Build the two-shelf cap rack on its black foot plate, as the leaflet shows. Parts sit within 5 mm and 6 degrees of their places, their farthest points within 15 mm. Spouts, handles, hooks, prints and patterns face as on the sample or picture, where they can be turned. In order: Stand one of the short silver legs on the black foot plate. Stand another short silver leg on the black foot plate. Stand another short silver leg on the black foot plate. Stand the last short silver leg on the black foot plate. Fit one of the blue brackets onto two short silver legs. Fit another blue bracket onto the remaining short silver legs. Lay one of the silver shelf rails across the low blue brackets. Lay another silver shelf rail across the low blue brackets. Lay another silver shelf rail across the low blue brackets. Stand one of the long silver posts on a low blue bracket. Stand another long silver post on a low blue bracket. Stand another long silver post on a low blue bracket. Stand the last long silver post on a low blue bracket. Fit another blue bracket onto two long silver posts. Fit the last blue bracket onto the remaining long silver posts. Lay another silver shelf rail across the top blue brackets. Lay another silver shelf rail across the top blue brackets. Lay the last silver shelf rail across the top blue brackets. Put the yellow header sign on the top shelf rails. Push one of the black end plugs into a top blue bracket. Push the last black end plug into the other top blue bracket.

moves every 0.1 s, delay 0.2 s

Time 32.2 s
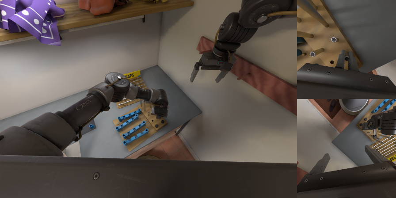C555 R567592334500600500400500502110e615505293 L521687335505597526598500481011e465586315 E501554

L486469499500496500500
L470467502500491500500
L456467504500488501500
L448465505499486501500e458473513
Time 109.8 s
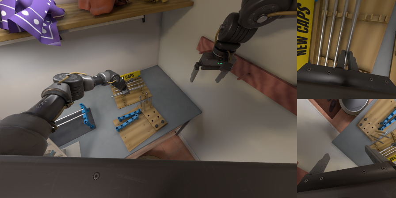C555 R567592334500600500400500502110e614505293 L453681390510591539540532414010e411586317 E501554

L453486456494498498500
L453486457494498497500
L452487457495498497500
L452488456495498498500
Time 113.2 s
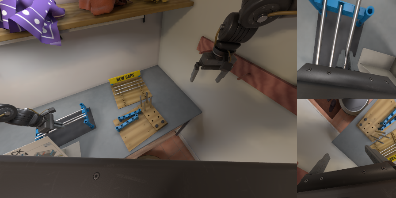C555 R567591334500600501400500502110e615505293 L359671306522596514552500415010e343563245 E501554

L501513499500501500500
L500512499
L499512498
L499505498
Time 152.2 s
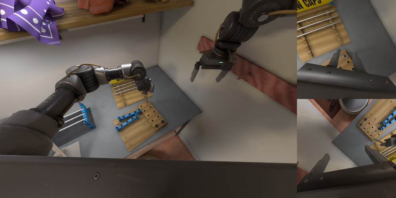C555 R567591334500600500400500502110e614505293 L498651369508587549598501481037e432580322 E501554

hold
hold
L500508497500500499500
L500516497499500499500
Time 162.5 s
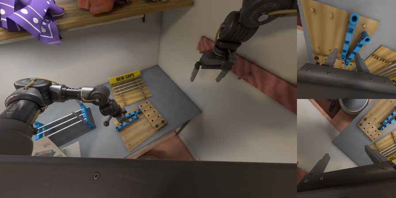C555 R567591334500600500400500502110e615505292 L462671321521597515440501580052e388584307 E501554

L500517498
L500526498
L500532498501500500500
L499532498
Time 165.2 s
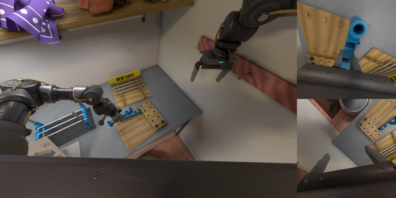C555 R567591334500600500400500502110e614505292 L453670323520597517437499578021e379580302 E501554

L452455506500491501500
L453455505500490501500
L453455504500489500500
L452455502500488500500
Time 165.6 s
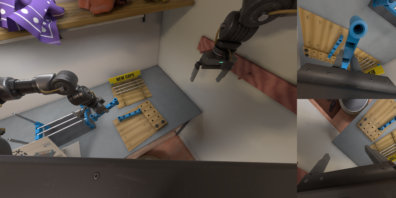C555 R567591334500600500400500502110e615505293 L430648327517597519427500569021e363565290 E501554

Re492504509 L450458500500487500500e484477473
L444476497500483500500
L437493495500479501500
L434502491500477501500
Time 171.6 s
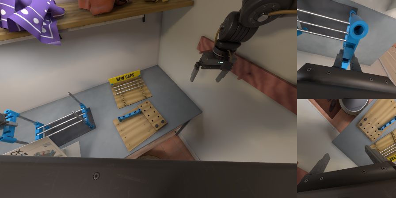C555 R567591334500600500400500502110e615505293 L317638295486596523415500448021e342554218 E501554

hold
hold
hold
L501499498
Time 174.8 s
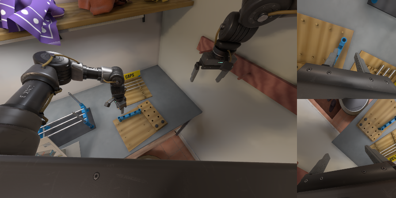C555 R567591334500600500400500502110e614505293 L451668336484598489441500581052e415567322 E501554

L511503499
L502501498500501500500
hold
hold
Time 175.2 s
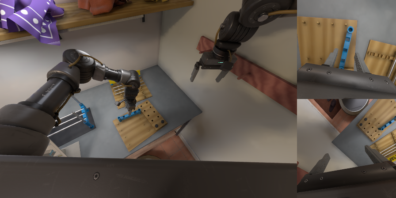C555 R567591334500600501400500502110e614505293 L463671336477597489458500591052e433567325 E501554

hold
hold
L500500497
hold
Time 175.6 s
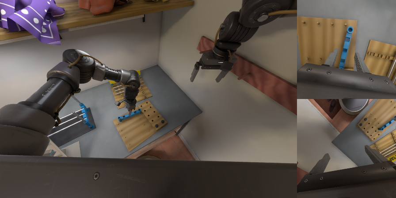C555 R567591334500600500400500502110e615505293 L463671336477597489458500591052e433567325 E501554

hold
hold
hold
L500510497500500500494
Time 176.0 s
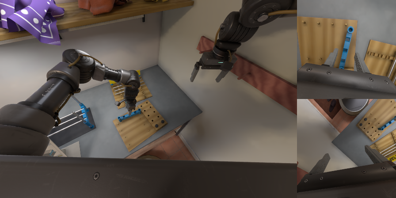C555 R567591334500600500400500502110e615505293 L463671336477597489458500591052e433567325 E501554

L499521497500501501500
L499529498
L499533499
L499531498501500500500
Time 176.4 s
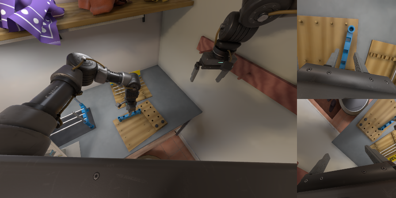C555 R567591334500600501400500502110e615505293 L463677336476597489459500591046e434570324 E501554

L499527498
L499521498
L500516497
L500508498
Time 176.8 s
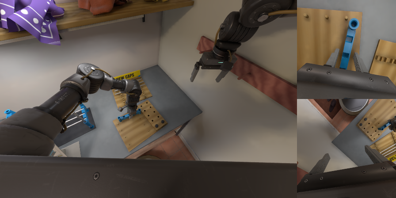C555 R567591334500600500400500502110e615505293 L462690336476597489459500591046e438580322 E501554

hold
L499500498
L499500497500500500460
L499500497500500500460
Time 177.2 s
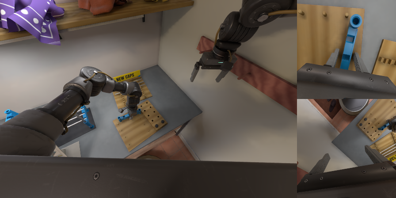C555 R567591334500600500400500502110e614505293 L462693336476597490459500591046e439583321 E501554

L500500498500500500460
L500500498500500501473
hold
L499500497500500500500
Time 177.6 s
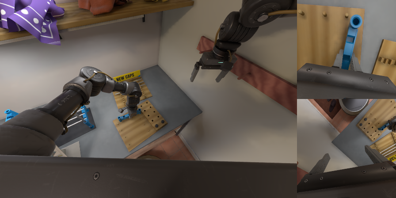C555 R567591334500600500400500502110e615505293 L463693336476597490459500591021e439583321 E501554

hold
L499500498
hold
hold
L500490498
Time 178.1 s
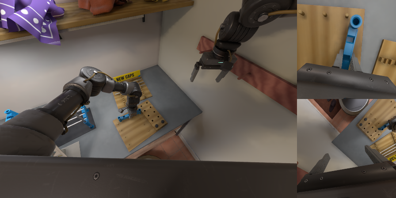C555 R567591334500600500400500502110e615505293 L462693336476597490459500591021e439583321 E501554

L498478498500501500500e501484505
L491469498500506500500
L481464498500512500500
L469459498500520500500
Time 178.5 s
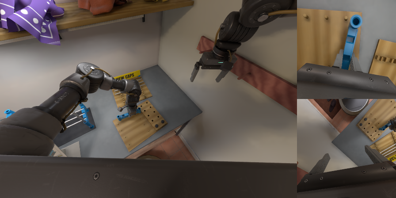C555 R567591334500600500400500502110e614505293 L462688336476597490459500591021e437579322 E501554

L460456498499526501500
L457455498499528501500
L457456498500529500500e462455494
L458455498500529500500e458460489
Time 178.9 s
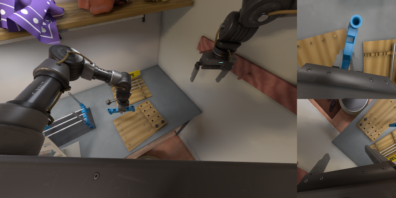C555 R567591334500600500400500502110e615505293 L448669336474597498491500600021e424563324 E501554

L458455498500529501500e451470483
L458455498500529501500
L458456498500529501500
L458456498499529501500
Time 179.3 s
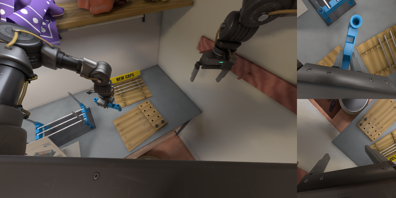C555 R567591334500600500400500502110e614505293 L430649336476597510535499594021e403545319 E501554

L459456497499528500500
L463459497500527500500
L468465497500524500500
L476474498500518501500
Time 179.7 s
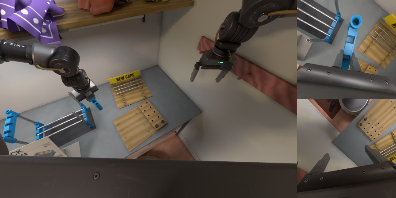C555 R567591334500600500400500502110e615505293 L412630335482597518571499571021e379531302 E501554

L484483499500511501500
L493492499500505501500
hold
hold
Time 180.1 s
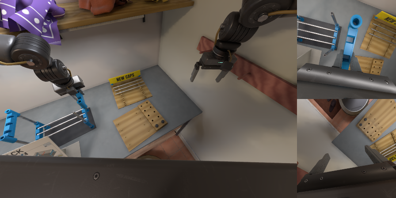C555 R567591334500600501400500502110e615505293 L403619335487597522585500552021e366527288 E501554

L501500498500500500500
L499501498
L490504497e501503502
L480508497e494508496
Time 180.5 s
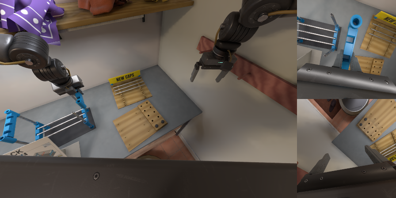C555 R567591334500600500400500502110e614505293 L403619335486597522585500552021e365527287 E501554

L470512497e487516490
L463515496e483524486
L462515496500500500500e484525486
L465515496e489518489
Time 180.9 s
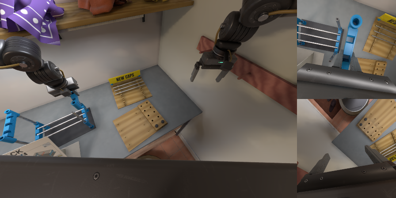C555 R567591334500600500400500502110e614505293 L393623335487597522586500552021e360530281 E501554

L476516497500500500500e496515498
L489517497e501516507
L497515498
L500513498
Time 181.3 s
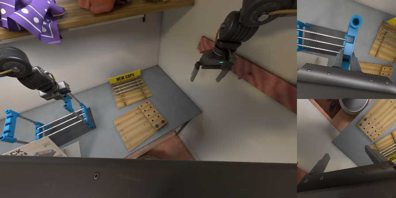C555 R567591334500600501400500502110e615505293 L381629334487597522586499552021e353540272 E501554

L500508498
hold
hold
hold
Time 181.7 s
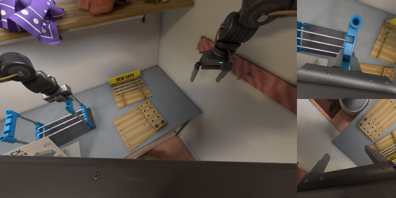C555 R567591334500600501400500502110e614505293 L380634334487597523586500552021e351544272 E501554

hold
L501507498
L501512497e508507516
L499515496e505511512
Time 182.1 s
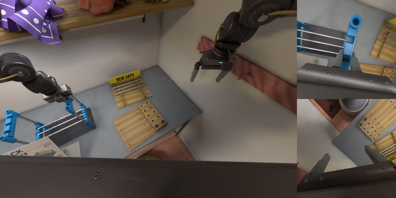C555 R567591334500600500400500502110e615505293 L380634334487597523586499552021e352544272 E501554

L497517497e505511512
L496518498
L497516498
L499508497
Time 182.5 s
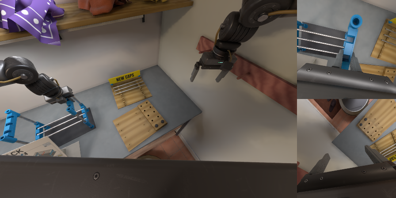C555 R567591335500600501400500502110e614505293 L379637334487596523586499552021e351547273 E501554

L501502498
L500501498
hold
L500501498
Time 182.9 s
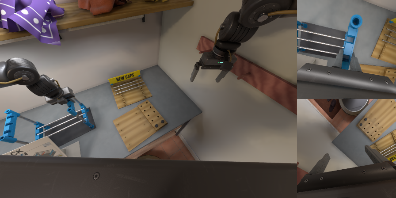C555 R567591334500600500400500502110e614505293 L380639334487596523586500552021e351548272 E501554

hold
hold
L501501499
L502502499499500500523
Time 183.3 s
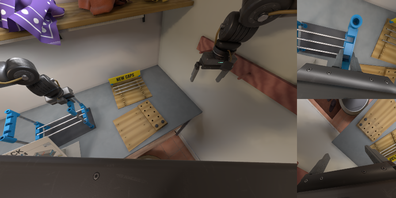C555 R567591334500600501400500502110e615505293 L380639334487597523586499552021e351548272 E501554

hold
hold
hold
hold
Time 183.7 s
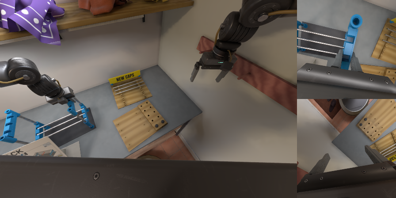C555 R567591334500600501400500502110e615505293 L380639334486596522586500552023e352547273 E501554

hold
R501499496 L501498498
R506491493 L501489498
R512480488 L501478499
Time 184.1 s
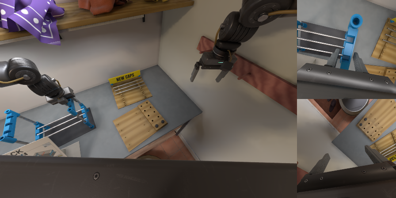C555 R567591334500600500400500502110e615505293 L380639334487597522586500552044e352547273 E501554

R519469483e505483481 L506466500502501500500
R522465479e504478475 L514458501505504500500
R518470482e501483481 L528458505509509499500
R512480487 L541462510512512499500
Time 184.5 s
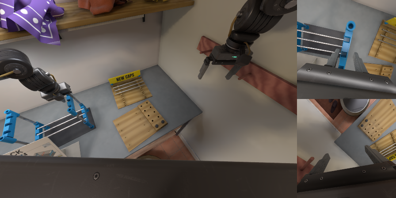C555 R572583330500600500400500502110e619500285 L381630334487596523586499551044e352544271 E501554

R506491494 L548465514514514498500
R502499499 L548467515514514497500
L543470512513513496500e510487513
L538472508511512496500
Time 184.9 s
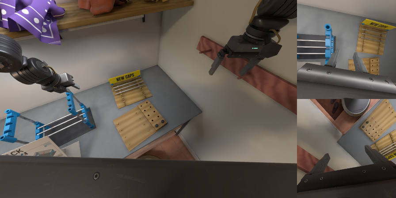C555 R578573326500600501400500502110e622495277 L399611340496590543594489533044e353538273 E501554

L527479504508509497500
L518487501505505498500
L509494500503502499500
L503499500
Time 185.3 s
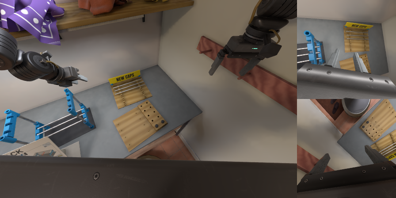C555 R578573326500600501400500502110e621495277 L413601344507583556597481516044e355534274 E501554

hold
hold
hold
hold
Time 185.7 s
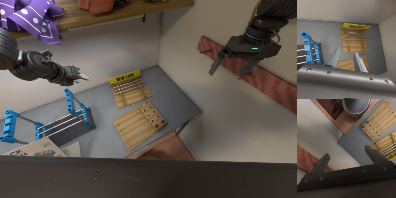C555 R578573326500600500400500502110e622495276 L415600344508582557597481515044e355533275 E501554

R500500497
hold
hold
hold
B500500505
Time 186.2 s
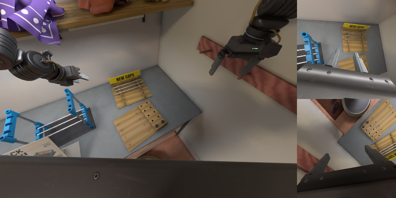C555 R578573326500600500400500502110e622495276 L415600344508582557597481515044e355533275 E501554

B500500513
B500500523
B500500533
R497500498 L498500497 B500500541
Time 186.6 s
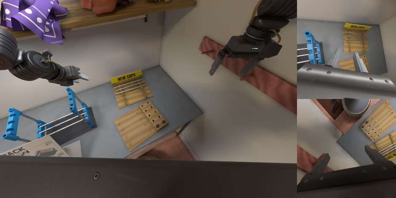C555 R578573326500600501400500502110e622495275 L415600344508582557597481515044e355533276 E501554

L498500497 B500500550
B500500557
R498501497 B500500563
L500500497 B500500568
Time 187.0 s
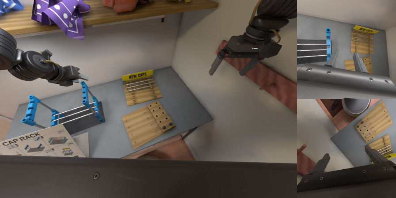C555 R578573326500600500400500502110e621495276 L414600344508582557597481515044e355533274 E501554

R499501498500499500500 B500500573
R498500499 B499500576
L500500497 B499500579
B500500581
